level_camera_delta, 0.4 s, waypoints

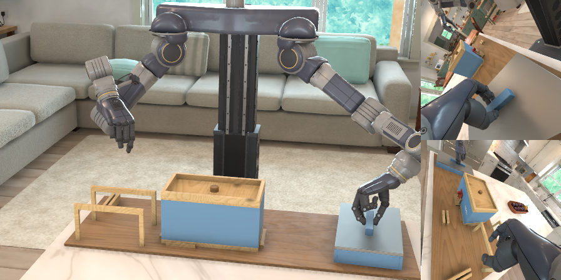R -239 575 1690, 1 100 -1, 58 -1 -81, 17, tips 15 25 125, 15 69 126, 6 44 74, -10 41 66, -22 39 60. L 441 717 1517, -6 97 -23, 97 0 -26, 14, tips 16 -33 124, 24 -62 125, 7 -62 125, -10 -41 58, -21 -40 53. Base. Camera 792, 0 31 95, 100 -1 0

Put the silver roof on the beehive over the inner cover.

R499500500500500500499t500500500i500499500m500500500r500500500l500500500 L486439502500500500487t501476490i498513495m499513494r499498498l500499498 B500500500
